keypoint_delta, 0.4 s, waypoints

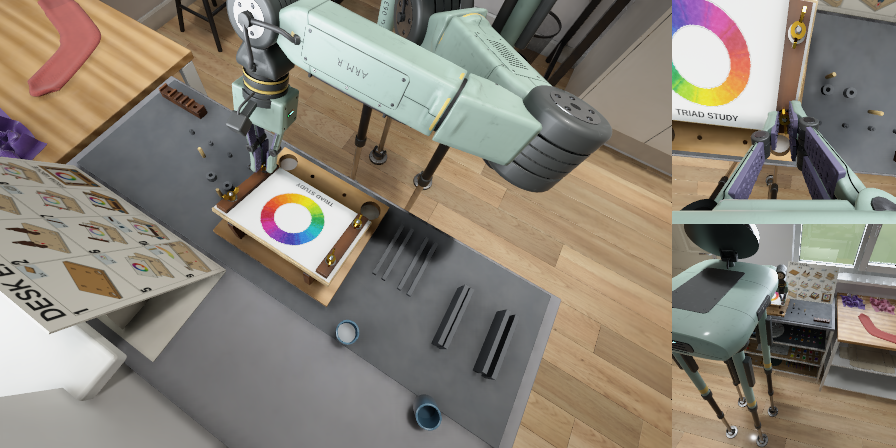R -107 481 321, -14 96 -22, -90 -4 43, 11. Base. Camera 1375, 4 92 38, 100 -5 0

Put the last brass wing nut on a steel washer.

R498502499478495494524505505 B500500500
